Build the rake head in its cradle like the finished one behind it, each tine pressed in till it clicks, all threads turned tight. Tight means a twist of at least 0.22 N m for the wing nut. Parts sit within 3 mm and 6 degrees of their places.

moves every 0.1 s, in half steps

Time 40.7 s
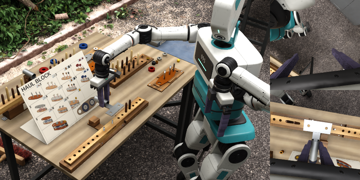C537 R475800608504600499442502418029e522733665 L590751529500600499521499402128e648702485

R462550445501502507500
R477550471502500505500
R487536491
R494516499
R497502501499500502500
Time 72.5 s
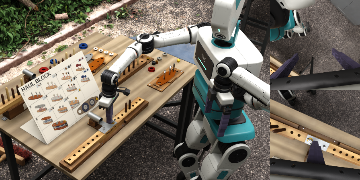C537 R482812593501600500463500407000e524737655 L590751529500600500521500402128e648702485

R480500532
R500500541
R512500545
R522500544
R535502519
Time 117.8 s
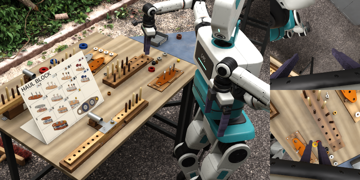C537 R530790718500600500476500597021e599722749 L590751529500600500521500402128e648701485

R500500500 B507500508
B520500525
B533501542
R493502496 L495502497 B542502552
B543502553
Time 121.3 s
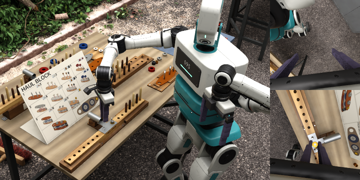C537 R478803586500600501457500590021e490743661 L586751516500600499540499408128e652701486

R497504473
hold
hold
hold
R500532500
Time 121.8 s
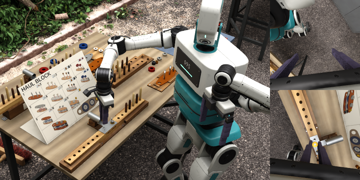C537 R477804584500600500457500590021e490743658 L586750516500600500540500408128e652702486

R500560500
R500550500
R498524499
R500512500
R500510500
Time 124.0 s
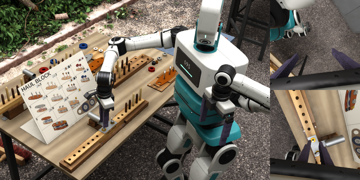C537 R478809588499600500457500590030e490746662 L586751516500600500540500408128e652702486

R505462594
R506460613501500498500
R505462619e524472609
R504464621e535470611
R506466622e547474610
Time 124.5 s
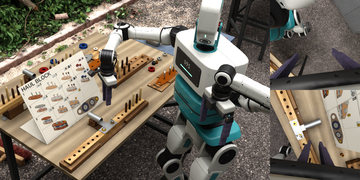C537 R479798618499600499457500590030e496740691 L586750516500600500540500408128e652702486

R507472625e557474607
R504476625
R502480625
R503488627
R503494627
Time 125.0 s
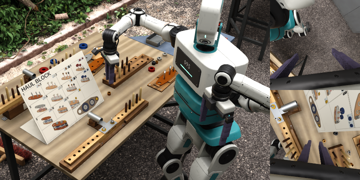C537 R481792653500600500457500590030e517732719 L586750516500600500540500408128e652702486

R503500627
R501506626
R501512626
R502516620
R502520608e565484522
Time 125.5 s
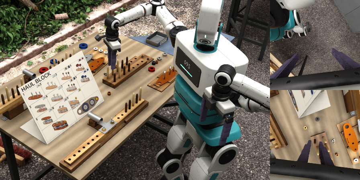C537 R482794688500600500457500590030e542723733 L586750516500600500540500408128e652702486

R501518590
R501514569
R501512544
R499504518
hold
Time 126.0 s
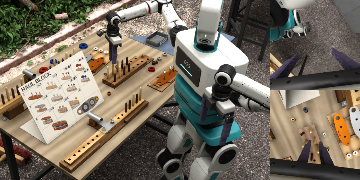C537 R483798704500600500457500590030e551721734 L586750516500600500540500408128e652701486

hold
R501500498
R501500498500500500493
R500500500
hold
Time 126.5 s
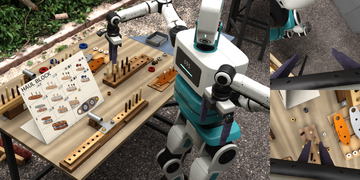C537 R483798704500600500457500590028e551721734 L586750516500600500540500408128e652701486

hold
hold
hold
R500512500
R500534500
R501546498
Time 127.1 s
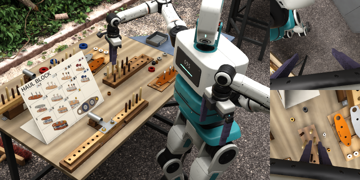C537 R483801704500600500457500590023e550721734 L586750516500600500540500408128e652701486

R501544498
R502530501
R500512500
hold
hold
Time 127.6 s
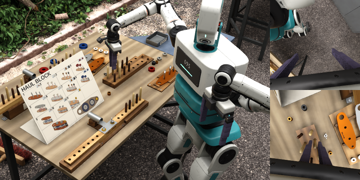C537 R483808704500600500457500590023e549722734 L586750516500600500540500408128e652701486

hold
R500500500500500500478
hold
hold
hold
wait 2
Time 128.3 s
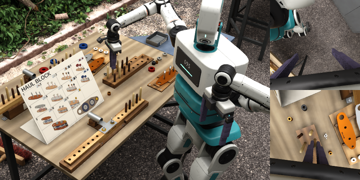C537 R483808704500600500457500590011e549722734 L586750516500600500540500408128e652701486

R500480500
R500448500
R503420490497500501500
R507402472495500502500
R511406447493500501500
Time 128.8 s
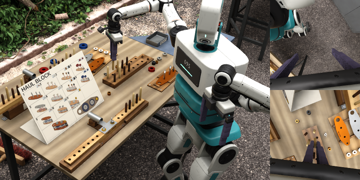C537 R484789699498600498457502590011e552721735 L586750516500600500540500408128e652701486

R514426416491500500500e477518496
R512452390491498500500
R509474380491498500500
R505490375491500500500
R499498374493500501500
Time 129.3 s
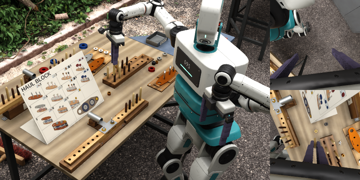C537 R486779668498600490456508590011e538725731 L586750516500600500540500408128e652701486

R493502375493500501500
R489506375495500502500
R484508375
R481508377497502501500
R478508378e415518410
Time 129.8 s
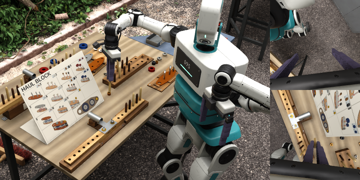C537 R481781634498599488457510590011e510733713 L586750516500600499540499408128e652701486

R475508379
R473508380502502501500
R472510382504502500500
R472512382504502500500
R472514382504502500500
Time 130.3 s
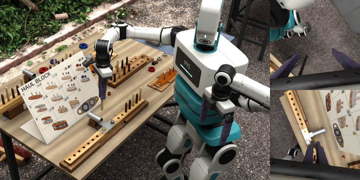C537 R474784600499600492459507591011e492735681 L586750516500600499540499408128e652701486

R469518382504502500500
R468524384506502501500
R472532393506502501500
R476540407506502501500
R481546430504502500500
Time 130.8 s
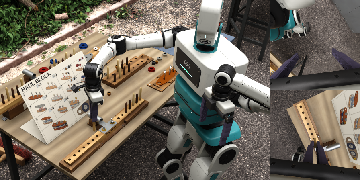C537 R466792572500600499461501592011e490735645 L586751516500600499540499408128e652701486

R488546459504500502500
R492536482
hold
hold
R499500502
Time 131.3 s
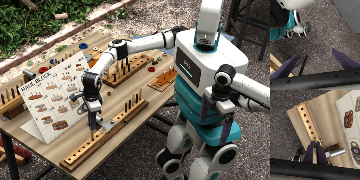C537 R465798568499600500461500592011e491737638 L586750516500600500540500408128e652702486

hold
R500502500
R503506499
R503512499
R500518500
R500524500
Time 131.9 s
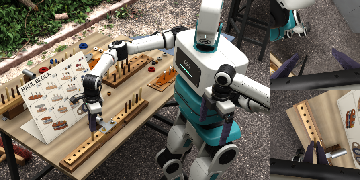C537 R465801568500600500460500592011e492739638 L586750516500600500540500408128e652702486

R500530500
R500532500
R500530500
R500530500
R499532502
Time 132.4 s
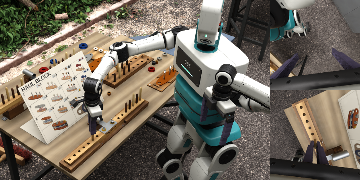C537 R465806567499600500460500592011e492741638 L587750517500600499540500408128e652702486

R501524503
R501514503
R502510501
R502508501
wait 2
R500500500500500500500
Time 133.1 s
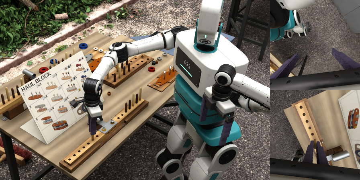C537 R465806567499600500460500592011e492741638 L586750516500600500540500408128e652702486

hold
hold
hold
R500500500500500500511
hold
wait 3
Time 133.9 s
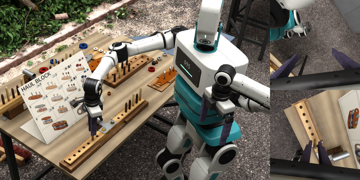C537 R465806567499600499460500592022e492741638 L586750516500600500540500408128e652702486

hold
R500490500501500498500
R502466501
R501448503
R501448507
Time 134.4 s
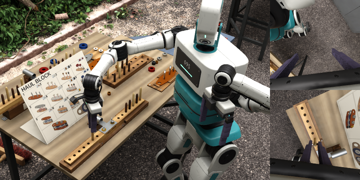C537 R465799568499600500460500592022e491738638 L586750516500600500540500408128e652702486

R503460520
R505476549501498498500
R507488579501496498500
R507492604500496500500
R507492620500494500500
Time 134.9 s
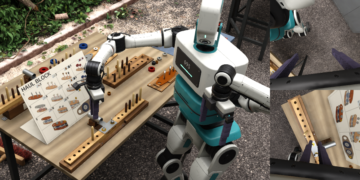C537 R467793584499600500458500591022e489736656 L586750516500600500540500408128e652702486

R507492625500492500500
R505494624500492500500
R502496625501492498500
R499496625501492498500
R499494625501492498500
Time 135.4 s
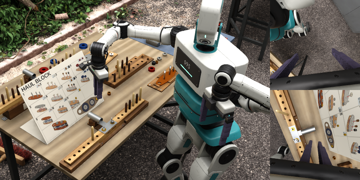C537 R468791619498600499452500588022e495736689 L586750516500600500540500408128e652702486

R500494624501490498500
R500496624503490499500
R498496624503490499500
R498496624501490498500
R499496623501490498500
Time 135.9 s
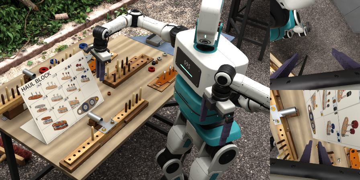C537 R469789654499600499444500583022e513733715 L586750516500600500540500408128e652702486

R499496623502490501500
R499500625502490501500
R502502625501490498500
R503510623501490498500
R505522619500490500500
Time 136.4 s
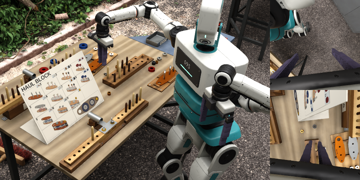C537 R469790688499600499436500577022e533727729 L586750516500600500540500408128e652702486

R509540612503490499500
R509564596503490499500e540490515
R507584575501490498500e525498509
R506594547500492500500e505504503
R504588525502496501500
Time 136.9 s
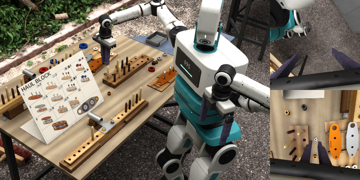C537 R472809712500600499429501571022e542725732 L586750516500600500540500408128e652702486

R501570510502496501500
R501548503
R500522500
hold
hold
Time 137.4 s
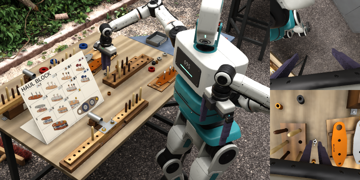C537 R472820713500600500428500569022e540725732 L586750516500600500540500408128e652702486

hold
hold
R498498499500500500510
hold
R500500500
hold
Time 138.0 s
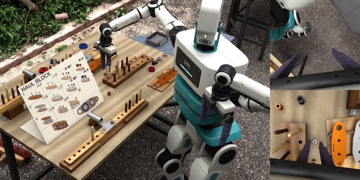C537 R472820713500600500428500569032e540725732 L586750516500600500540500408128e652702486

hold
R501514498
R499530497
R498534499
R500530500
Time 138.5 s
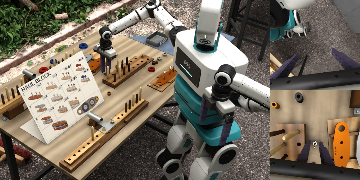C537 R472826713500600500428500569032e538726731 L586750516500600500540500408128e652702486

R500518500
R500506500
hold
hold
R500500500500500500468
hold
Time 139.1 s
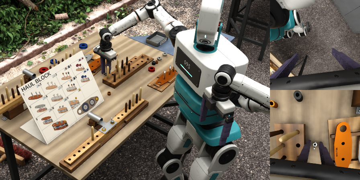C537 R472827713500600500428500569028e537727731 L586750516500600500540500408128e652702486

hold
hold
R500498500
R500470500500494500500
R499434497502484501500
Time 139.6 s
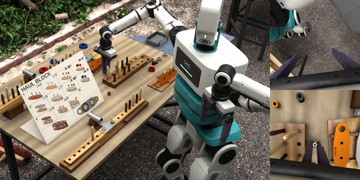C537 R472823713500600500425500567015e538726731 L586750516500600500540500408128e652702486

R500402488502470501500
R501384478502454501500
R502388455502440501500
R503402429503430499500
R504430402503422499500
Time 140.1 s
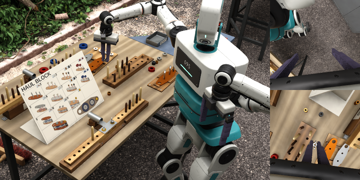C537 R472794700497600502402497519015e542724732 L586750516500600499540500408128e652701486

R506460382503416499500
R506484373503414499500
R507500371501416498500
R509510372502416496500
R508516374502414496500e416524445
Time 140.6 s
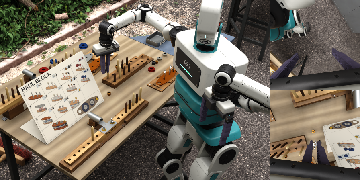C537 R474792665497600503419499441015e524730724 L586750516500600499540499408128e652701486

R509520372501414498500
R509520372501416498500
R510524373501418498500
R508526374499420497500
R508526374499422497500
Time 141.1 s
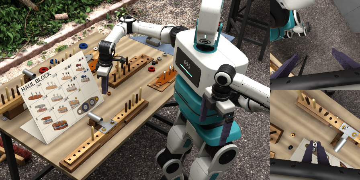C537 R476798630498600502487502401015e502738702 L586750516500600499540499408128e652701486

R508528374499424497500
R506528373499426497500
R506530373498430499500
R507530380496438498500
R505528391496448498500
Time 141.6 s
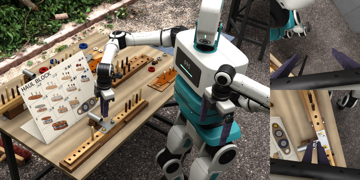C537 R477807595500600501550501414015e491743671 L586750516500600499540499408128e652701486

R503524415496458500500
R501518441497468501500
R500510468498482499500
hold
hold
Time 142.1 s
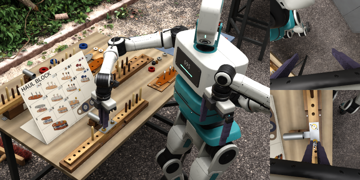C537 R477810584500600500567500425015e490745658 L586751516500600500540500408128e652702486

R499500502
hold
R500504500
R501508498
R501512498
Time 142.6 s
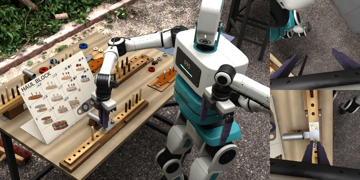C537 R477811584500600500566500425015e490745658 L586750516500600500540500408128e652702486

R500514500
R500514500
R499512502
R500510500
R498508499
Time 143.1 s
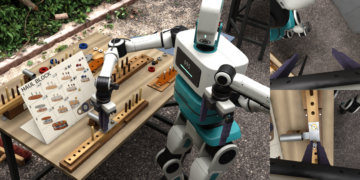C537 R477815584500600500566500425015e490747658 L586750516500600500540500408128e652702486

hold
R500502500499500502500
hold
hold
R500502500500546500500
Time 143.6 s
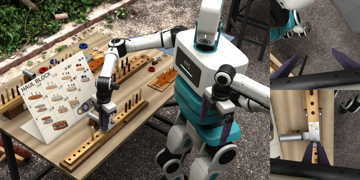C537 R477815584500600500563500422015e490747658 L586750516500600500540500408128e652702486

R500502500500590500500
R500502500500604500500
R500502500500606500500
R500502500500606500500
R500502500500606500500
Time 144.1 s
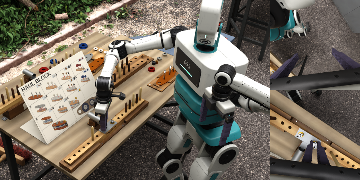C537 R477815584500600500469500405015e491750658 L586750516500600500540500408128e652702486

R500502500500606500500
R500502500500606500500
R500502500500606500500
R500502500500600500500
R500502500500562500500
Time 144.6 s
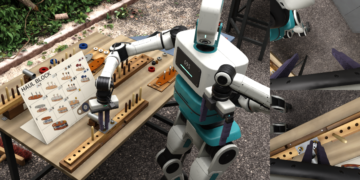C537 R477815584500600500405500470015e492753657 L586750516500600500540500408128e652702486

hold
hold
hold
R500502500500500500510
R500502500500500500506
hold
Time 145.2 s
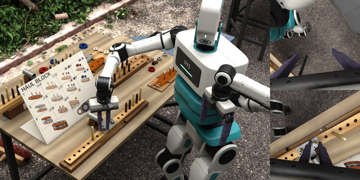C537 R477815584500600500404500473023e492753657 L586750516500600500540500408128e652702486

R500500500
R500492500
R500480500
R497474501500494500500
R495474502500484500500
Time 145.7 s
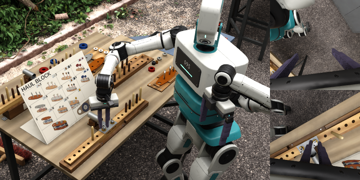C537 R477811584500600500405500470021e492752657 L586750516500600500540500408128e652702486

R494482503500472500500
R491492504501456498500
R486500504500442500500
R481502506500430500500
R482502508500422500500
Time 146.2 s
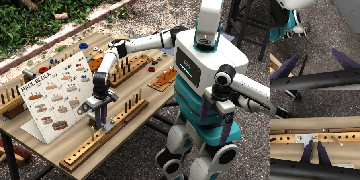C537 R473809585500600500433500426021e491748658 L586750516500600500540500408128e652702486

R480502507500420500500
R484500505500438500500
R494500503500470500500
hold
hold
hold
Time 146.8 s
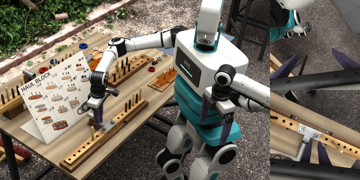C537 R471809587500600500464500407021e490747659 L586750516500600500540500408128e652702486

R501512498500500500479
R504520502
R515516515
R525504525
R536500518
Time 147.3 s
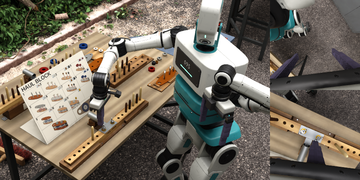C537 R474812589500600500464500407000e491748663 L586750516500600500540500408128e652702486

R543500501
R544502486
R542502478
R523500467
R501500457
